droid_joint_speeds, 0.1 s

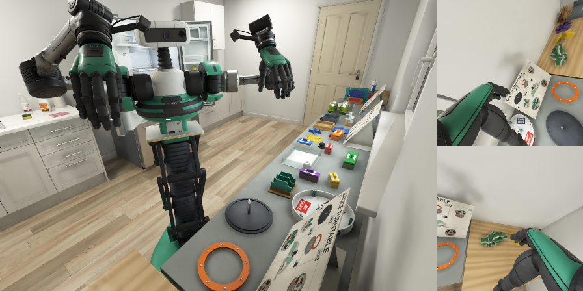R joints 109 39 -77 85 -104 89 -136, 561 -156 558, 0 0 -100, 100 0 0, 96, tips 15 -12 123, 21 106 124, 4 106 125, -13 107 122, -28 104 102. L joints 87 70 -48 116 80 -99 40, 427 288 538, 0 1 -100, -100 -1 0, 96, tips 15 12 123, 21 -106 124, 4 -106 125, -13 -107 122, -28 -104 102. Torso joints 398. Base. Camera 1023 -78 674, -86 27 -43, 31 95 -4

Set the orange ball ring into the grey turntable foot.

[0.01, 0.05, 0.01, 0.07, 0.01, 0.01, 0.02, 0.00, 0.000, 0.000, 0.000, 0.000, 0.000, 0.000, 0.000, 0.000, 0.000, 0.000, 0.000, 0.000, 0.000, 0.000, 0.000, 0.01, 0.01, 0.01, 0.04, 0.02, -0.02, 0.03, 0.00, 0.000, 0.000, 0.000, 0.000, 0.000, 0.000, 0.000, 0.000, 0.000, 0.000, 0.000, 0.000, 0.000, 0.000, 0.000, 0.000, 0.050, 0.018, -0.10]
